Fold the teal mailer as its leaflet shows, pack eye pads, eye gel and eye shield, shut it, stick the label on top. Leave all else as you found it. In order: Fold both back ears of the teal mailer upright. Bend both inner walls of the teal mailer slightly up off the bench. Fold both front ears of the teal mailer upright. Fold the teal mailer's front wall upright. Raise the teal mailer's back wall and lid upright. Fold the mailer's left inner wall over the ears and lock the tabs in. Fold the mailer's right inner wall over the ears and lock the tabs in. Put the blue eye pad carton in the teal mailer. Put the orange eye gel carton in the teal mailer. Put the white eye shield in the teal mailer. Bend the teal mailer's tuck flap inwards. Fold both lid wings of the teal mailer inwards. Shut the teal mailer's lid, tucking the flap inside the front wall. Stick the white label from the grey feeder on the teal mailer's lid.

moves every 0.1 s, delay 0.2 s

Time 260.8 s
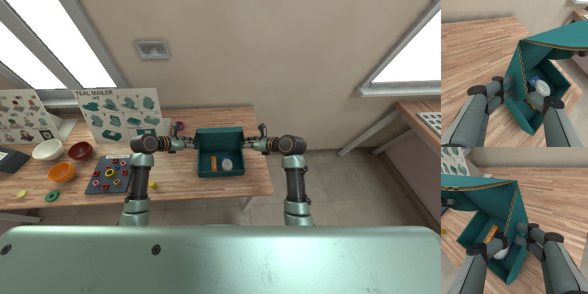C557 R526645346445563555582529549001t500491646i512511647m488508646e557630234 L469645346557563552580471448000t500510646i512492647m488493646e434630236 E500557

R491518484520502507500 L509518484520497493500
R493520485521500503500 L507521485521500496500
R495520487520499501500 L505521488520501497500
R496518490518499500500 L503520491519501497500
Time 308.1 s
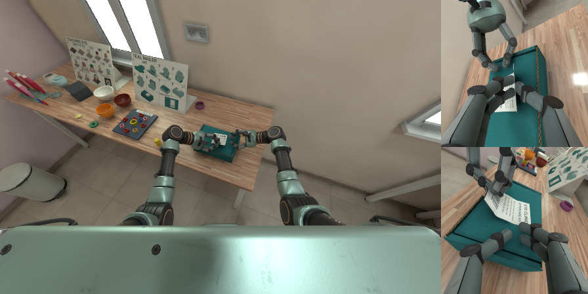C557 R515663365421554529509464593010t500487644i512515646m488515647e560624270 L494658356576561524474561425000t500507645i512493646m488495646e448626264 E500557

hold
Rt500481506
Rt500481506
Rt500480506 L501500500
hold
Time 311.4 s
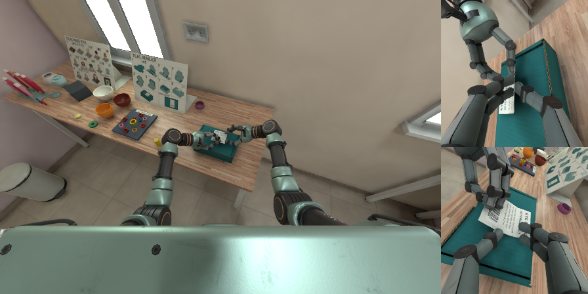C557 R508659369424558529509464593020t500477647i512515646m488515647e554622272 L494658358579553531474575439000t500506644i512492647m488492647e446627260 E500557

R484502502t500506498 L505507498497500500500
R491501499 Lt500489495i500504498m500514495
L503501500i500505498m500512495
R500500499t500501500 Lt500490496i500505498m500507497
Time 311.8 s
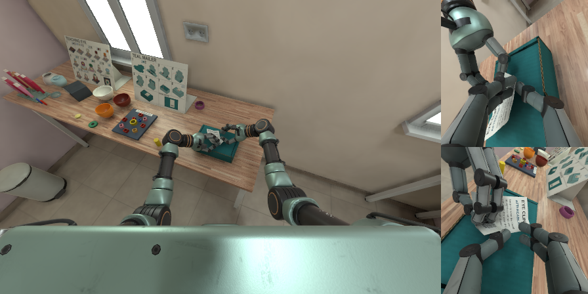C557 R502660370423557529509464593011t500487645i512515646m488515647e550621274 L494661358579554528474572435000t500508645i512495645m488494646e446626261 E500557

Rt500497501 Lt500490495i500506497
Li500507497
Rt500497501 Lt500490495m500507497
L500499498
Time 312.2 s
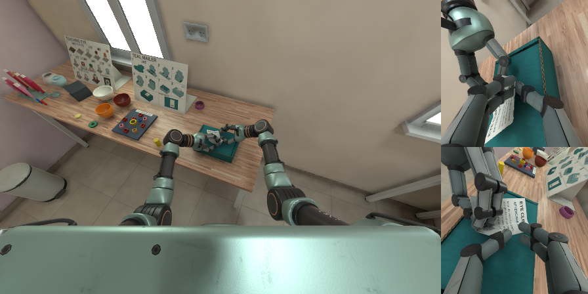C557 R502660370423556529509464593012t500486645i512515646m488515647e550621274 L494661358579554528474572435000t500507645i512494645m488494646e446626261 E500557

L499498497t500489495
Lm500508496
hold
L500499499
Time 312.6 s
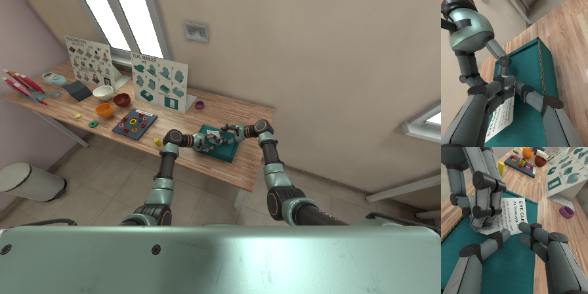C557 R502660370423556529509464593013t500484645i512515646m488515647e550621274 L494661357579554528474572435000t500507645i512494645m488494646e446626261 E500557

hold
R501499499
R503498498
R506497497
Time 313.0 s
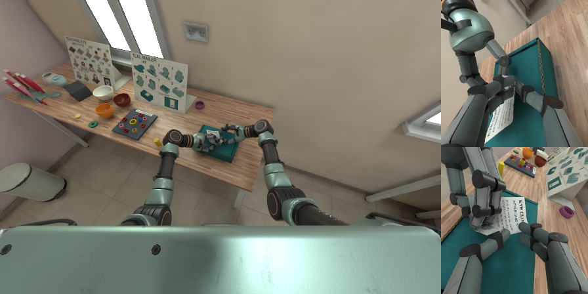C557 R502660370423556529509465593013t500484645i512515646m488515647e550621274 L494660357579554528474572435000t500507645i512494645m488494646e446626261 E500557

R508497496
R508498496
R507499496
R506499496
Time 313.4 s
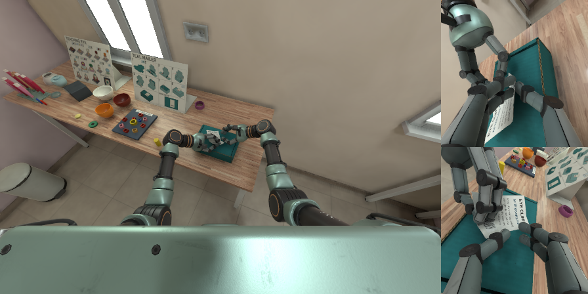C557 R505660369423556529509464593013t500484645i512515646m488515647e552622272 L494660357579554528474572435000t500507645i512494645m488494646e446626261 E500557

hold
R501499499
hold
hold
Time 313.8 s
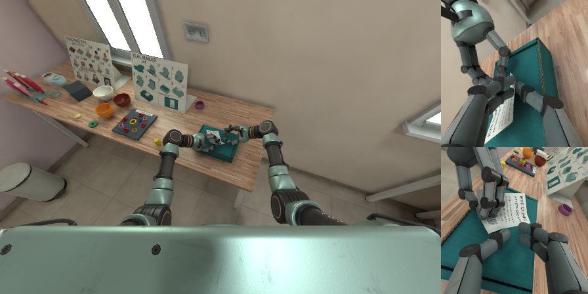C557 R506660369423556529509465593013t500484645i512515646m488515647e553622272 L494661357579554528474572435000t500507645i512494645m488494646e446626261 E500557

R504499498 L500496499502501500500
R509498497 L500491499505502499500
R515497495 L500487499508504498500
R520496494 L500484499510505496500
R523496494 L499485500510507493500
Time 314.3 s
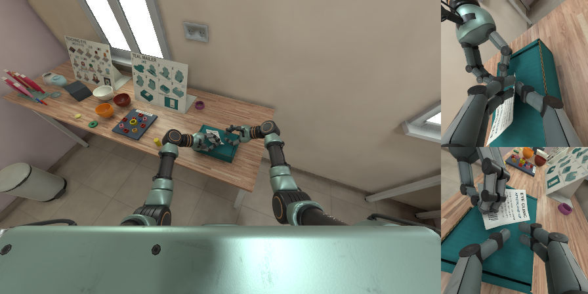C557 R510659368423556529509464593013t500484645i512515646m488515647e556623271 L494658357581551529473576441000t500507645i512494645m488494646e446627260 E500557

R521496495 L499489501508510491500
R516497496 L499491502508512489500
R511498497 L499492502508512489500
R506499497 L499492502507512488500
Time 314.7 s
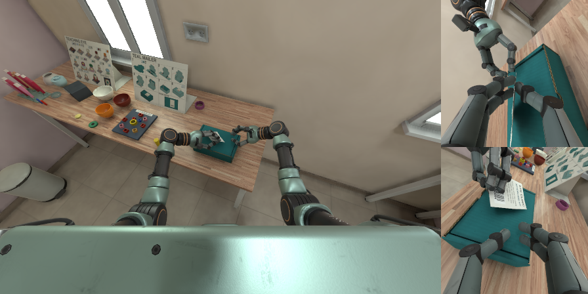C557 R518658366423556529509464593013t500484645i512515646m488515647e562623269 L494652358590537524476586455000t500507645i512494645m488494646e441625264 E500557

R502499498 L499492502507512488500
L500492502508512489500
L500493502508512490500
L500494501506510491500
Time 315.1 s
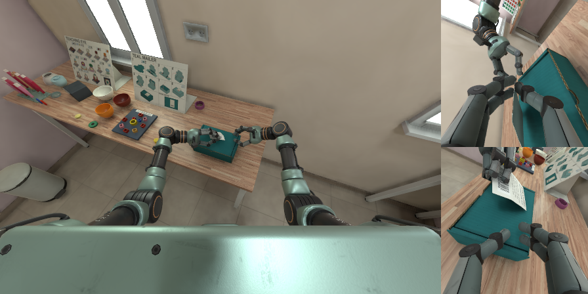C557 R520658366423556529509464593013t500484645i512515646m488515647e563624269 L494649359598520510484594468000t500507645i512494645m488494646e438621275 E500557

L500495500504507494500
L500496499
hold
L500499498500500500500
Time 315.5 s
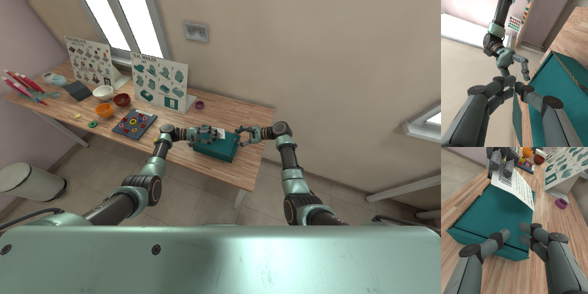C557 R520658365423556529509464593013t500484645i512515646m488515647e563624268 L494647359600510500491597476000t500507645i512494645m488494646e437616283 E500557

hold
hold
hold
hold
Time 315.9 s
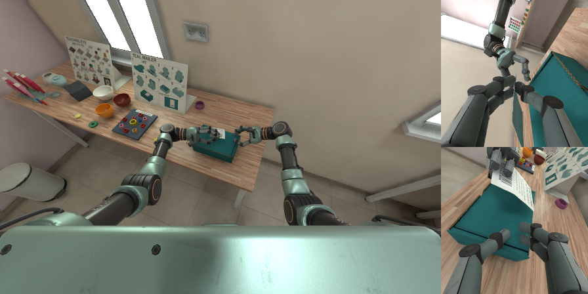C557 R520658365423556529509465593013t500484645i512515646m488515647e563624268 L494647359600510500491597476000t500507645i512494645m488494646e438616283 E500557

hold
R500498499 L500498499e500503500
Re500506501 Le500507499
Re501509501 Le500512498
R500498499e501512501 Le500515497
Re501515501 Le499518496
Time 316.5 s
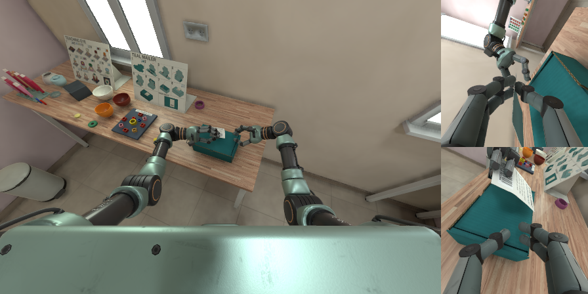C557 R520656365423556529510464593013t500484645i512515646m488515647e563624268 L494645359600510500491597476000t500507645i512494645m488494646e438617282 E500557

Re501516502 Le499520497
Re501518503 Le499521497
Re501519503 L500498499e499522498
Re501519504 Le499522498
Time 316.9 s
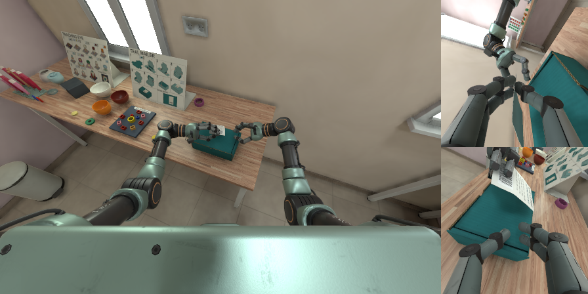C557 R520649365423556529509464593013t500484645i512515646m488515647e564624269 L494638359599510500490597476000t500507645i512494645m488494646e437619280 E500557

Re501519504 Le499521499
Re501519505 Lt500488494i500506498m500509496e499522500
Re501518505 Le500520500
R500499499e501517505 Le500518501
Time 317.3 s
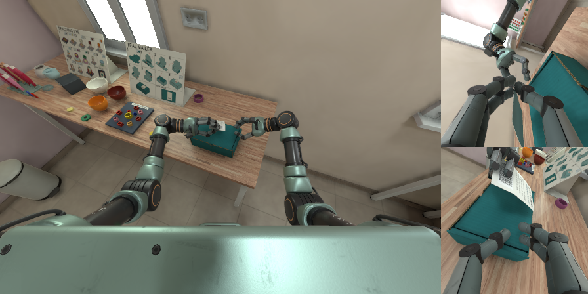C557 R520640365423556529510464593013t500484645i512515646m488515647e564624270 L494629359599510501490597476000t500507645i512494646m488494646e437619279 E500557

Re501515504 Le500516501
Re501512504 L500499498e500513502
Re501509504 Le500510502
R500499499e501507503 L500500499e500507502
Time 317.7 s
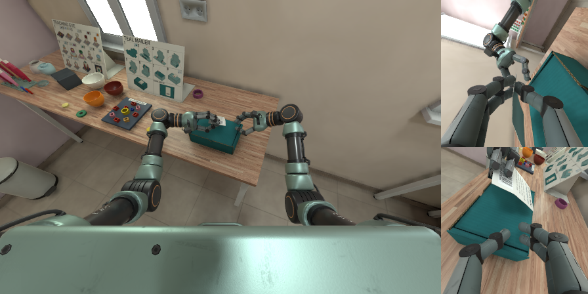C557 R520632365423557529509464593013t500484645i512515646m488515647e565622272 L494621359599510501490597476000t500507645i512494646m488494646e437619279 E500557

R500500499e500505502 Le500504502
hold
hold
L500499499500501500500
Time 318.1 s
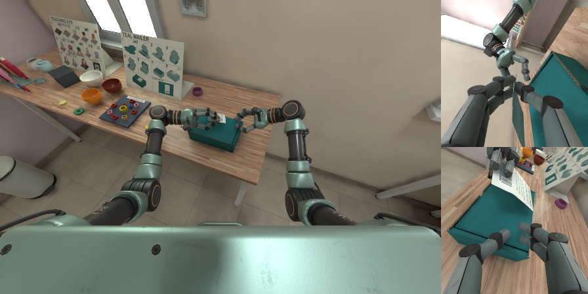C557 R520629365423556529509464593013t500484645i512515646m488515647e565621273 L494618359600510500491597476000t500507645i512494646m488494646e437618279 E500557

R500499499499500501500 L501500501498506499500
R500498500497500502500 L502500503495511498500
R500496501493500503500 L502501505493514498500
R500494502491500504500 L502501506493515498500
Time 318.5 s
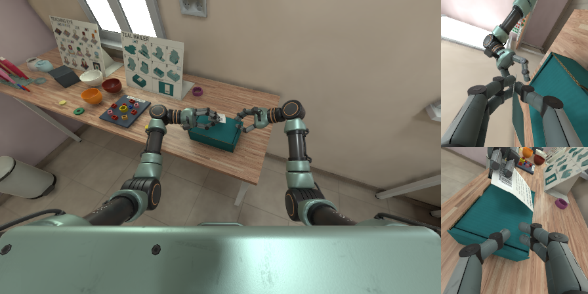C557 R520629366422556529510465593013t500484645i512515646m488515647e565621274 L495618360599509494490596474000t500507645i512494646m488494646e438614285 E500557

R500493501491500504500 L501501504493513498500
R499494500491500503500 L501502502494510499500
R499494500492500503500 L501504500494508500500
R499494501491500504500 L500504499495504501500
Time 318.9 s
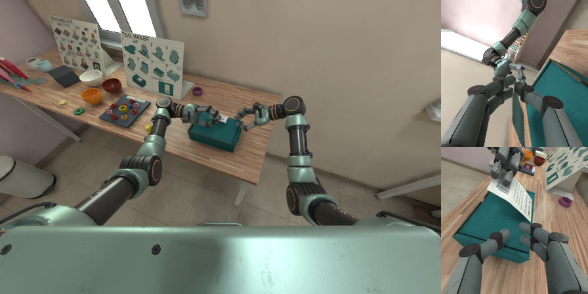C557 R520627366419555522511478597013t500484645i512515646m488515647e566618278 L495619361597504474488593466000t500507645i512494646m488494646e439601299 E500557

R500493502489501505500 L500506498495501502500
R500493501488501505500 L499507496494500502500
R500493501488500504500 L499505495493500503500
R500493501489500504500 L498506494491500504500
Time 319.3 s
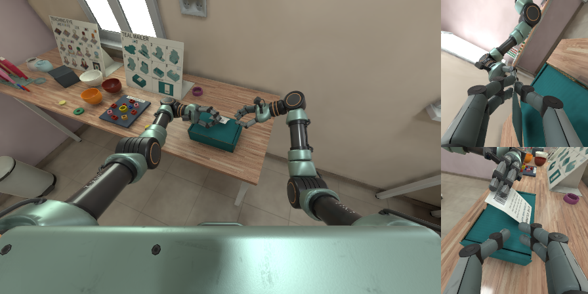C557 R520625367416553514513494599013t500484645i512515646m488515647e567615282 L495622361595502469485590460000t500507645i512494646m488494646e439593304 E500557

R499494501491500504500 L498506494490500504500
R499495501493500503500 L498505494491500504500
R500497500495500502500 L499505494492500503500
hold
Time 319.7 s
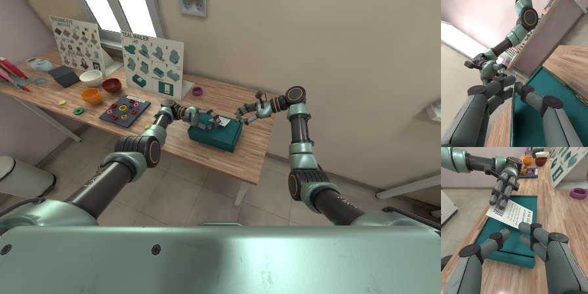C557 R519622367413549506513509599013t500484645i512515646m488515647e567612286 L495625360595503469480583448000t500507645i512494646m488494646e439594304 E500557

hold
hold
hold
hold
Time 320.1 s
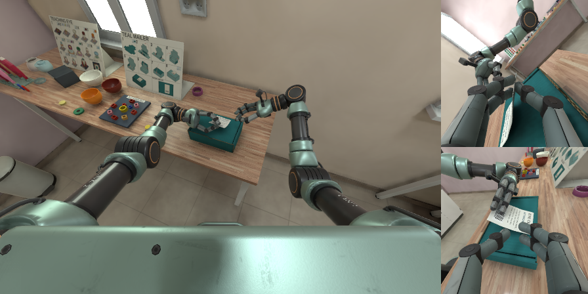C557 R519622368413548505513513598013t500484645i512515646m488515647e567612287 L494626359595503468479580444000t500507645i512494646m488494646e439594304 E500557

R492498502
R484497506
R475498509
R471501510
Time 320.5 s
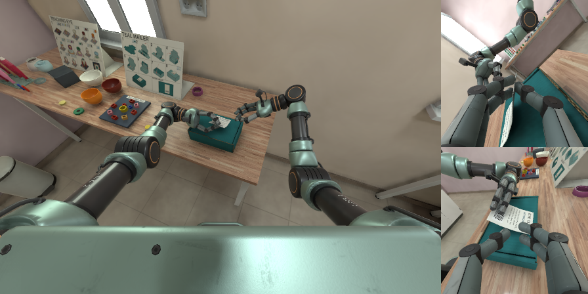C557 R517622368413548505513513598013t500484645i512515646m488515647e565611288 L494626359595503468479580444000t500507645i512494646m488494646e439594304 E500557

R471505509
R476509506
R485512502
R493514499
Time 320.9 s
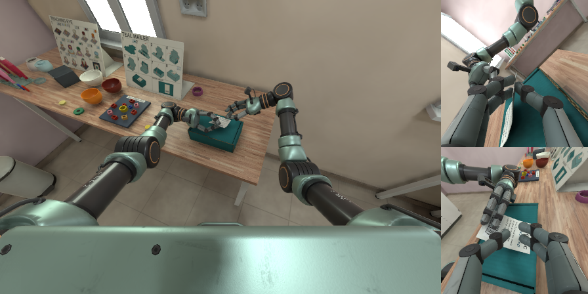C557 R506623373413548505512513598013t500484645i512515646m488515647e557609291 L494626359595503468479580444000t500507645i512494646m488494646e439594304 E500557

R497514498 L500499498499500501500
R499513498 L501499498498499502500
R500510498 L501499499497499503500
R500509498 L501501498495499504500
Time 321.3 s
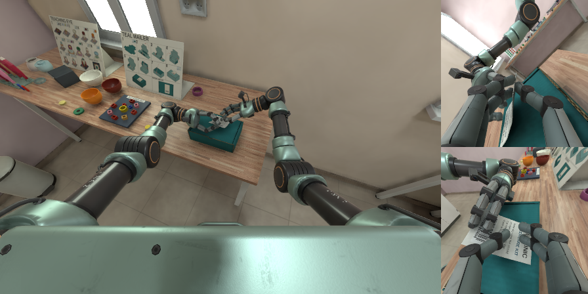C557 R503629373413548505512513598013t500484645i512515646m488515647e555609291 L494626360595504468478579443000t500507645i512494646m488494646e439594304 E500557

R500508499 L500499499
R500509499
R501511499m500502501
R501513498
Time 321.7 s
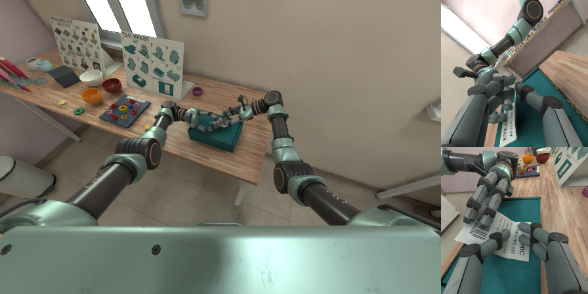C557 R503632373412548505513512599012t500484645i512515646m488513646e555609291 L495627360595506469476576439000t500507645i512494646m488494646e439594304 E500557

R501513497m500505502
Rm500506503
R502513496m500507504
Rm500508504
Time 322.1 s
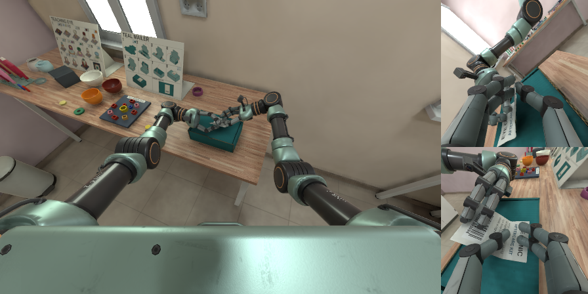C557 R503633374412547506513510599011t500484645i512515646m488511644e556609291 L495627360595506469476576439000t500507645i512494646m488494646e439594304 E500557

Rm500509504 L500498500500499501500t500492496i500505498m500507497
Rm500510505 L501498501501498503500t500497499i500502499m500502499
Rm500511505 L500498500502496505500t500501500i500499500m500499500
Rm500512505 L500498499502494507500t500502500i500498500m500498500
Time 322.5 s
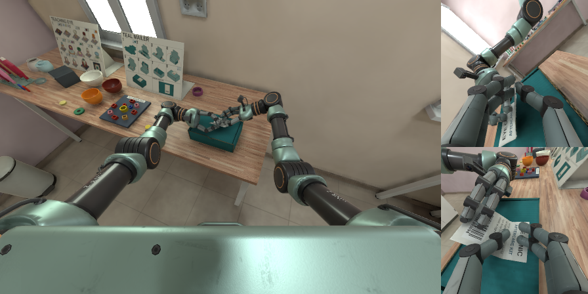C557 R503633374412547506513510599011t500484645i512515646m488511644e556609291 L495626361595507470476576439000t500507645i512494646m488494646e439597302 E500557

Rm500512505 L500499498503492509500t500503500i500496500m500497500
Rm500513505 L501500497503490511500t500504500i500496500m500496500
Rm500514506 L500503496502488512500t500504500m500496500
R501514496502500496500m500515506 L500504496502488513500
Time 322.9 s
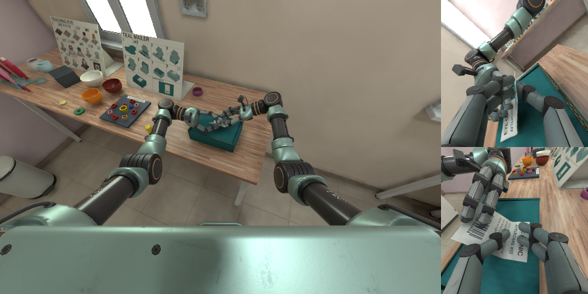C557 R503633374412547506512510599011t500484645i512515646m488511645e556609292 L495626361596519480472575440001t500510645i512491646m488492646e439609292 E500557

R500515495508500494500 L501504496502489513500t500502500i500499500
R500516494512501493500m500516506 L501505497502489514500
R500517494514501492500m500517506 L501505497501488514500
R499518494514500492500 L501504498501488514500t500501500
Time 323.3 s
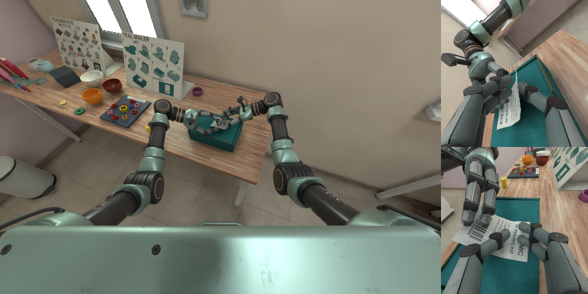C557 R503633374414550511513500599012t500484645i512515646m488512645e554613288 L495629359592538497469571437006t500512645i512489646m488489646e441617282 E500557

R499519495514500492500m500517505 L502504499501489514500
R499520496514500492500m500517505 L501503500501493510500
R499520497514501491500 L501502501500497504500
R500520498509501493500t500497501
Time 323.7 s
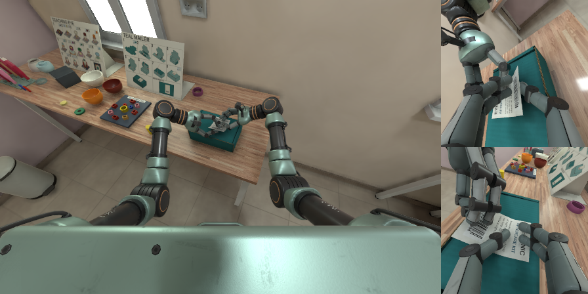C557 R502634373419553524512474596012t500485645i512515646m488515646e551618280 L494631359582556513466566433007t500513644i512489646m488489646e446621276 E500557

Rt500493503m500507502
R502516501t500489505m500493498 Lt500499500
Rt500487506m500487496 Lt500498500
Rt500485506m500487496 L500500500500500500500
